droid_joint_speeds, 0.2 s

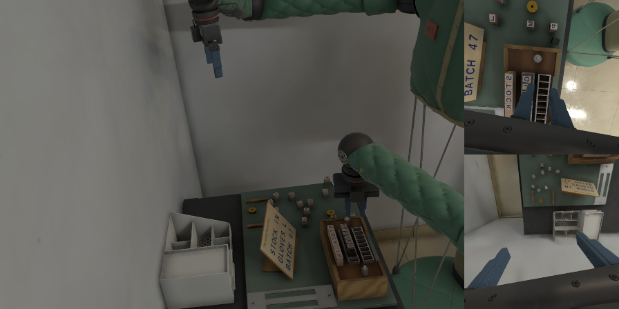R joints 85 38 -67 106 -89 110 -113, 746 -130 528, 0 0 -100, 0 100 0, 110. L joints 47 54 -75 135 61 -85 147, 472 158 156, -4 -12 -99, -94 34 0, 25. Torso joints 786. Camera 904 1076 961, -12 -85 -51, -97 21 -13

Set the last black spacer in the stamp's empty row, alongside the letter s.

[0.00, 0.00, 0.00, 0.01, 0.00, 0.00, 0.01, 0.00, 0.03, -0.53, -0.30, 0.11, -0.37, -0.44, 0.19, 0.77, 0.001]
